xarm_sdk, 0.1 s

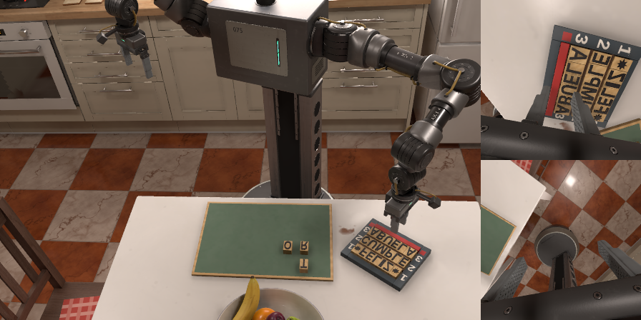R 371 -300 1192, 0 0 -100, -34 -94 0, 110. L 377 561 841, 0 0 -100, 97 -26 0, 34. Camera 1389 721 1999, -62 -42 -66, -48 87 -10
right.set_servo_cartesian([370.6, -300.0, 1191.8, 180.0, 0.1, -20.1])
right.set_gripper_position(850)
left.set_servo_cartesian([376.9, 561.1, 840.9, 179.9, 0.0, 75.0])
left.set_gripper_position(259)

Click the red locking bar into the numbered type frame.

right.set_servo_cartesian([370.6, -300.5, 1191.6, 180.0, 0.1, -20.1])
left.set_servo_cartesian([393.6, 558.8, 879.4, 179.9, 0.1, 75.0])
left.set_gripper_position(513)
